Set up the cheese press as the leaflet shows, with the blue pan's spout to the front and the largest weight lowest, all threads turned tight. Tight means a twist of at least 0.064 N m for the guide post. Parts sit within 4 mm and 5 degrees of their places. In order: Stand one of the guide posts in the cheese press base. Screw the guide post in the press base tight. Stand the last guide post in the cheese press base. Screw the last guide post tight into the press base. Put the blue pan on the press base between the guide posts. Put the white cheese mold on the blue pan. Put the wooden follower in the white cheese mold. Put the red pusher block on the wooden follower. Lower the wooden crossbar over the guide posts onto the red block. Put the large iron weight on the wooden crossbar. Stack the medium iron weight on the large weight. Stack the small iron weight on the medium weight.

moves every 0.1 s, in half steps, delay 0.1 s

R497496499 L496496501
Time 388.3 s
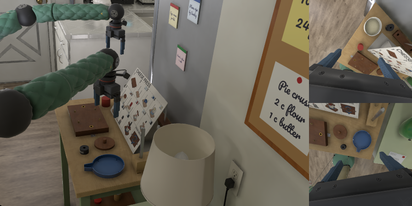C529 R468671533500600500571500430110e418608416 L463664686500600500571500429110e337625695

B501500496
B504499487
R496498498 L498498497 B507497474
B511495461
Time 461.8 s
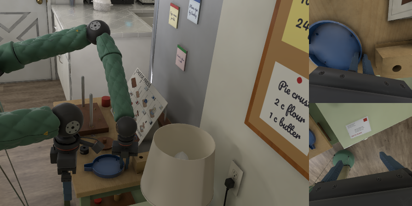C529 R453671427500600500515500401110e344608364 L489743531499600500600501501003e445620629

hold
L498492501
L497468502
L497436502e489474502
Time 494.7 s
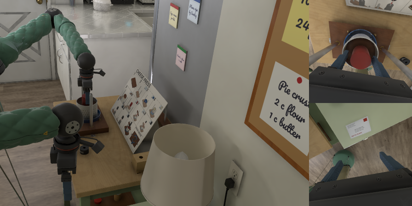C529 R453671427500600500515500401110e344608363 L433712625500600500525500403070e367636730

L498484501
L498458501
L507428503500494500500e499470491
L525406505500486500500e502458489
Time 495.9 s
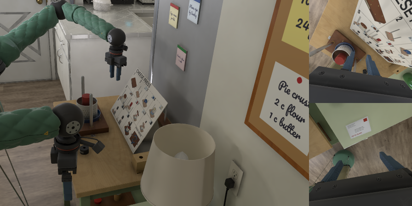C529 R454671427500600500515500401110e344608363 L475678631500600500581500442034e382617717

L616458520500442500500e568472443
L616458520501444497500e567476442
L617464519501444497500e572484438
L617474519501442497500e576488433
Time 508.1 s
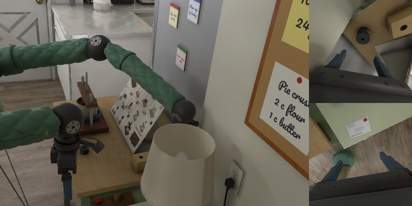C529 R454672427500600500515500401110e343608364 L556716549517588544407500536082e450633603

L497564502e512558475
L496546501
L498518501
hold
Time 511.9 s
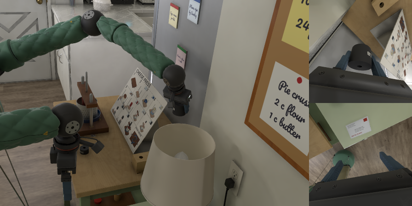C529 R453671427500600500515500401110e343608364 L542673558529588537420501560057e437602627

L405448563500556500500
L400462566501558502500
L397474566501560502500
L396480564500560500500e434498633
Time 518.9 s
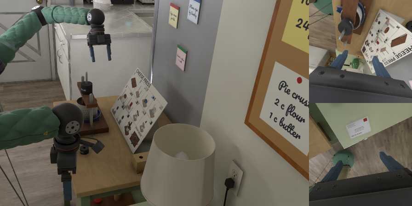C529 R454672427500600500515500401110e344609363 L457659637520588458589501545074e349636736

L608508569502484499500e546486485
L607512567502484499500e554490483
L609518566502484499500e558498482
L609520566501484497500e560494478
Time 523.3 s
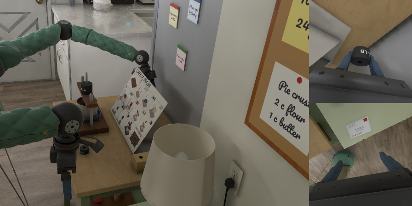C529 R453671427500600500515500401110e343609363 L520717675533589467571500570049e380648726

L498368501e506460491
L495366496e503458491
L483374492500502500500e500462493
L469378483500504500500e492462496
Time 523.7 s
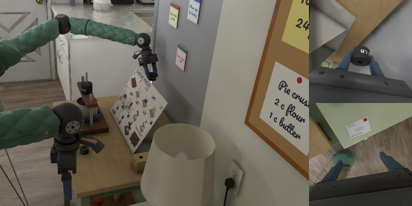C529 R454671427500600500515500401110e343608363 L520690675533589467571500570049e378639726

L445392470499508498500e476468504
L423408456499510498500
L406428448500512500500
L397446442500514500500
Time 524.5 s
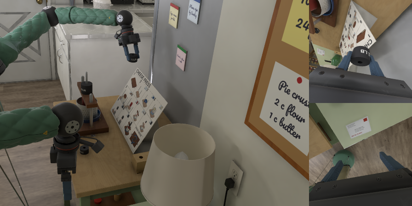C529 R453671427500600500515500401110e344609363 L485663654527588462582499557049e358634733

L387484435500516500500e463510513
L388484436498516501500e464502511
L388486436498516501500
L388488436498516501500
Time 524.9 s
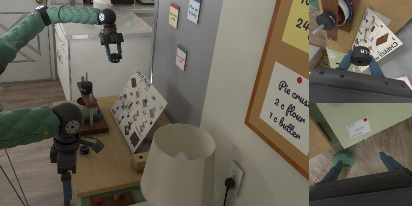C529 R453671427500600500515500401110e344609363 L462660640523588459588499548049e348635736

L387492435500516500500
L392500438498514501500e475504505
L409514449498512501500
L433528463498510501500
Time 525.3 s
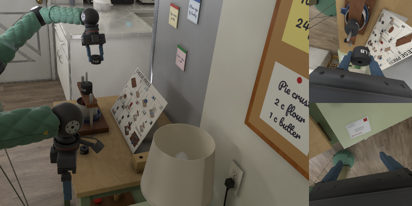C529 R453671427500600500515500401110e344609363 L440659627519588457592499539049e341637737

L462536480
L487532495
L498516501
L498504501
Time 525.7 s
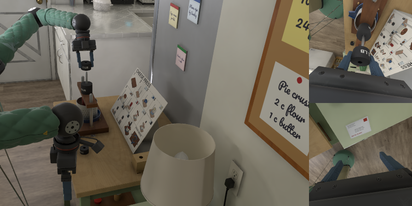C529 R454671427500600500515500401110e344609363 L434666623517588456594500535049e340640738

L496496501
hold
hold
hold
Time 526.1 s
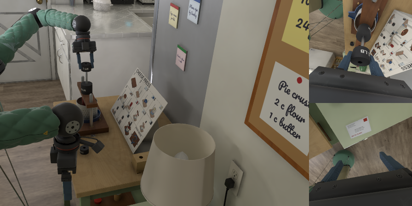C529 R453671427500600500515500401110e344609363 L434667623517588456593500536049e340640738

L498498501
hold
hold
hold
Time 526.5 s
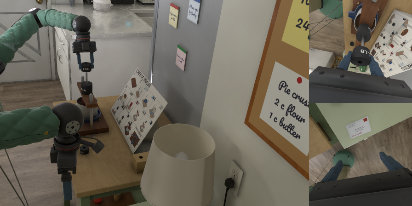C529 R454671427500600500515500401110e344609363 L434667623517588456593500536049e340640738

L497504499
L499514498
L500518500
L498520501
L497528502e500502500
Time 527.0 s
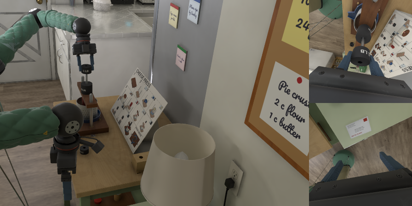C529 R454671427500600500515500401110e344609363 L434671623517588456593500536049e340642738

L497540502
L497548502
L498552501
L498542501
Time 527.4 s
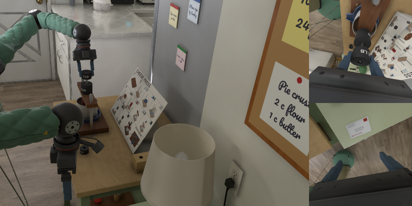C529 R453671427500600500515500401110e344609363 L434680623517588456593500535049e339644739

L496526501
L496508501
L496500501
hold
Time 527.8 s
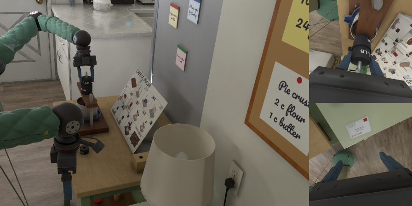C529 R453671427500600500515500401110e344609363 L434686623517588456593500536049e339646739

hold
L498496501500500500500
hold
hold
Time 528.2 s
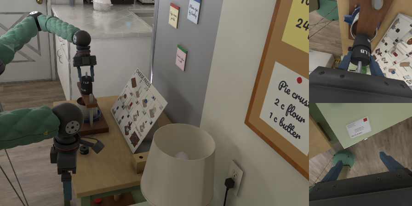C529 R454671427500600500515500401110e344609363 L434686623517588456593500536049e339646739

hold
L498498501499500498521
hold
L497498502500500500500
hold
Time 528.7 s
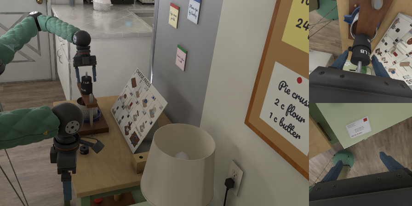C529 R453671427500600500515500401110e344609363 L434686623517588456593500536070e339646739

L498496501
L497478499
L497452499
L498430487502490499500
L501424470503474501500
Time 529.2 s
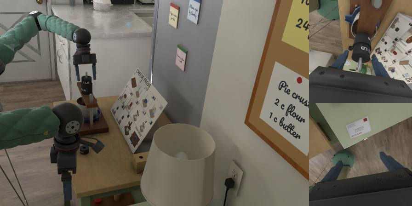C529 R453671427500600500515500401110e344609363 L434679623517588456593500536070e340643739

L505450448504456502500e555440477
L511486432505442504496e573430469
L511516424506436505500e591426459
L508528424505434507500e603428448
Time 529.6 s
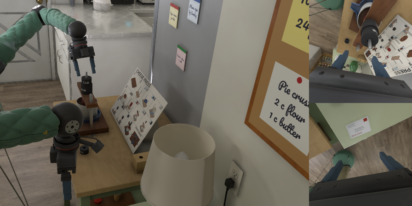C529 R453671427500600500515500401110e344609363 L436672611529590468575500566066e354629732

L507530425503434505500e609424437
L505534426503434505500e616420422
L505534426502432506500e623422408
L502538426500432507500e623430396
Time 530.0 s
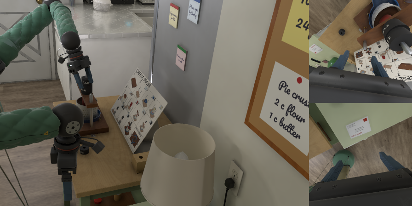C529 R454671427500600500515500401110e344608363 L438680595536592487537499593066e378613717

L502542426500432507500e625440385
L502546426500434507500e620454378
L502552426499434506500e617468373
L501560427497434507500e611484372
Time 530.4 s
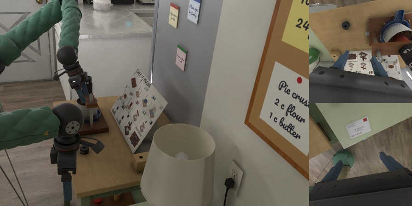C529 R454672427500600500515500401110e344608363 L440689578533594504488500599066e403601692

L501576427496434508500e610504374
L500590430496438505500e605526377
L500604440496448505500e595548391
L499610452495458503500
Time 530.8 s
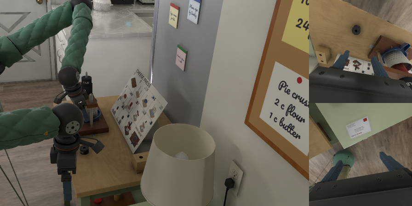C529 R454672427500600500515500401110e344608363 L440707563524596516445500584066e424605667

L497604468497470502500
L498592482498482501500
L496570491e535548466
L498546497499496498500e522532480
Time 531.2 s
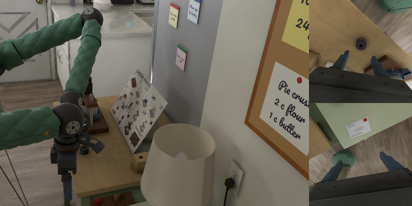C529 R454671427500600500515500401110e344608363 L441729556518597519430499571066e435617657

L499522498499498498500e514520488
Le508514497
hold
hold
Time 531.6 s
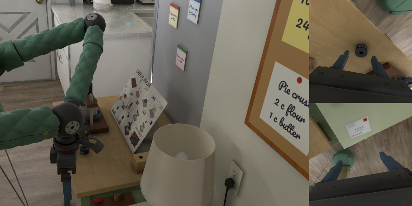C529 R453671427500600500515500401110e344608363 L441733556519597518429500571066e436619656

hold
L497498502
hold
L497498502
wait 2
L502520506
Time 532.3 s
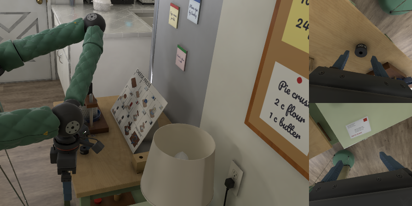C529 R453671427500600500515500401110e344608363 L440733556519597518429500571066e436619656

L504540509
L504546509e514532493
L502536506500500500460
L499518503500500500460
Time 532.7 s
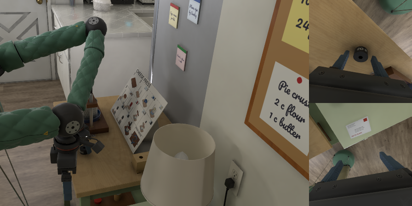C529 R454672427500600500515500401110e344608363 L442742557518597518429500571066e438625655

L498504501500500500460
L498496501500500500460
L498498501500500500460
hold
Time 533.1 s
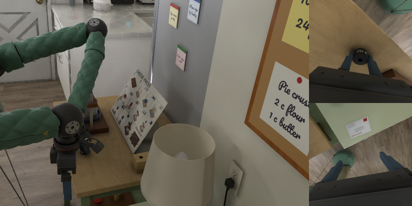C529 R453671427500600500515500401110e344608363 L442743557518597519429499571041e439625655

L498494501
L497474499
L494450499
L492432498e484460509
L488422504500502500500e477452513
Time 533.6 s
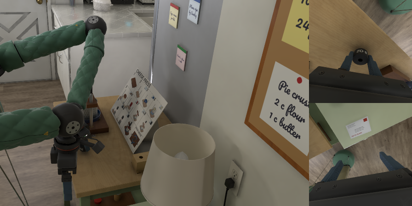C529 R454671427500600500515500401110e344608363 L441735557518597518429500571041e436620657

L489406520500506500500e462444533
L493396539500508500500e448444558
L494394558500512500500e434448580
L492396573500516500500e421454591
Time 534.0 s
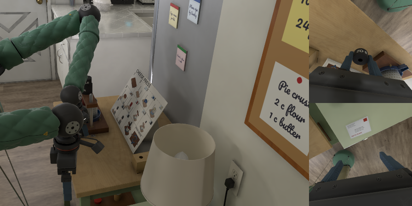C529 R453671427500600500515500401110e344608363 L440714564519597517434500575041e425608669

L491402582500516500500e414466598
L490406584500518500500e410476598
L491410586500518500500e404486597
L494410589500520500500e399496596
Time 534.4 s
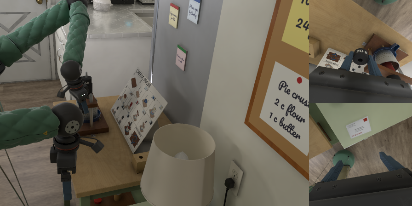C529 R453671427500600500515500401110e344608363 L438695581522597514444501583041e404601691

L491412593502520499500e393506595
L490412594502520499500e395514587
L490412594502520499500e396520581
L491412596501520502500e396528579
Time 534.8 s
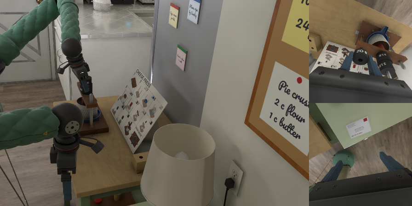C529 R453671427500600500515500401110e344608363 L436676601524596511457500590041e379604712

L491420596501520502500e401536568
L493430595500520500500e407542562
L492456588502518499500e423548553
L493488571502514499500e447548539
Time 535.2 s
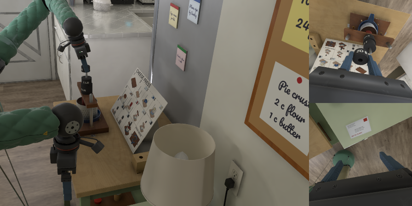C529 R453671427500600500515500401110e344608363 L434663620525597507471500596041e358613725

L496516539500508500500e476536521
L499526516e496518508
L498518501e507506500
L497504499
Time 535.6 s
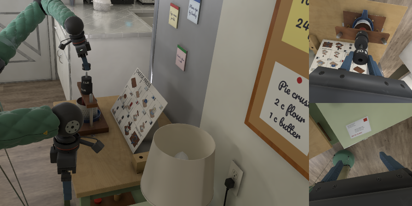C529 R454671427500600500515500401110e344609363 L434667625525597507474500597041e354618729

hold
hold
L498506501
L497516499
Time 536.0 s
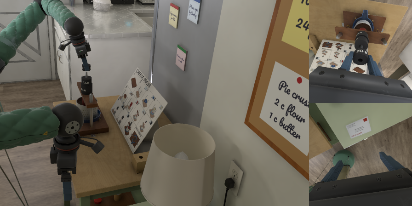C529 R453671427500600500515500401110e344609363 L434668625525597507474500597041e354618729

L497518499
L498516501
L498516501
L497518502
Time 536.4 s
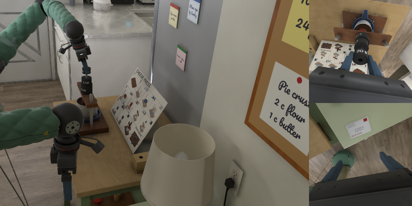C529 R454671427500600500515500401110e344609363 L434672625525597507474500597041e355620729

L497518502
L497518502
L498516501
L498514501
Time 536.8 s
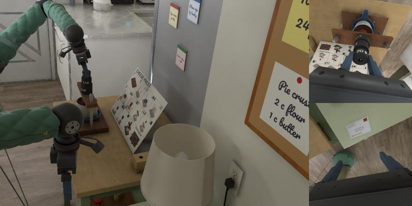C529 R453671427500600500515500401110e344609363 L434677625525597507474500597041e356622730

L497508502
hold
hold
hold
L498500501500500500520
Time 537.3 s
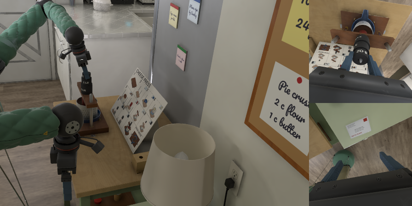C529 R453671427500600500515500401110e344609363 L434678625525597507474500597041e356622730

hold
hold
hold
hold
hold
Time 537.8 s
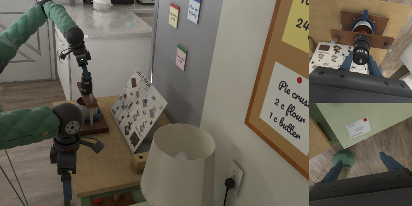C529 R453671427500600500515500401110e344609363 L434678625525597507474500597043e357622730

hold
hold
L496482501e501488494
L497454502e497478492
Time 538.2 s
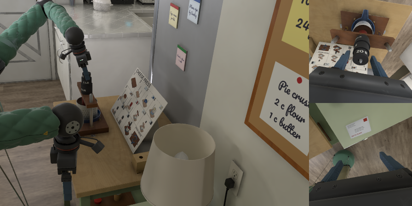C529 R454671427500600500515500401110e344609363 L434678625525597507474500597061e356621729

L501430519e483484500
L505420550e464502511
L510432585500500500540e445524523
L517456612500500500540e437542529
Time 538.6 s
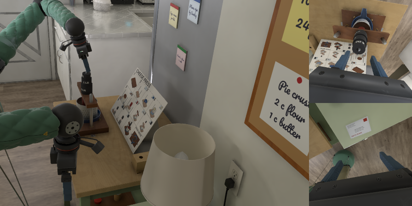C529 R454672427500600500515500401110e344608363 L435664631525597507474500597061e348622732

L519478630500500500540
L519492630500500500540
L518502618502500499528
L517510602e460546516
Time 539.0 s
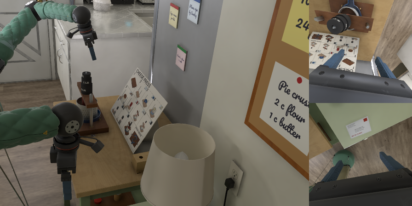C529 R453671427500600500515500401110e344609363 L440660657525597506475500597101e334635738

L511518575e470528509
L507524549e480520506
L502520520e495512503
L500510507
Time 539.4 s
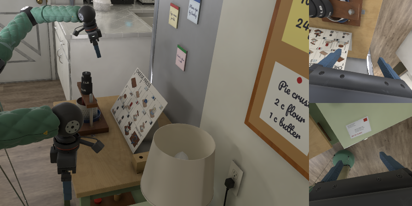C529 R453671427500600500515500401110e344609363 L442665671525597507475500597110e328640740

hold
hold
L496498498
hold
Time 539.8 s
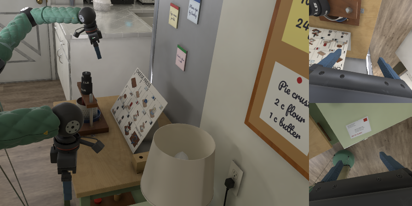C529 R454671427500600500515500401110e344609363 L442666672525597507475500597110e328641740

hold
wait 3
L499498498
hold
hold
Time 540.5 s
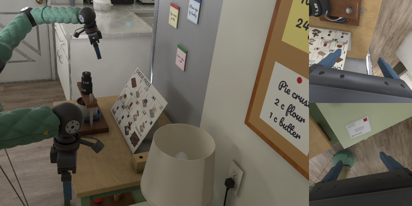C529 R453671427500600500515500401110e344608363 L442666672525597507475500597110e328641740

hold
hold
hold
hold
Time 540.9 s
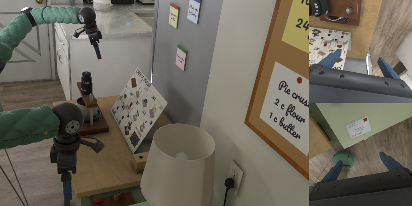C529 R453671427500600500515500401110e344608363 L442666672525597507475500597110e328641740

hold
hold
hold
hold
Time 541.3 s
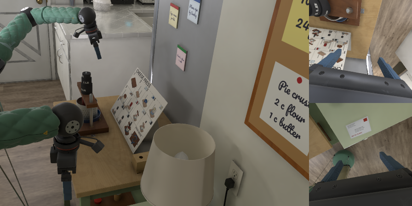C529 R453671427500600500515500401110e344608363 L442666672525597507475500597110e328641740

done
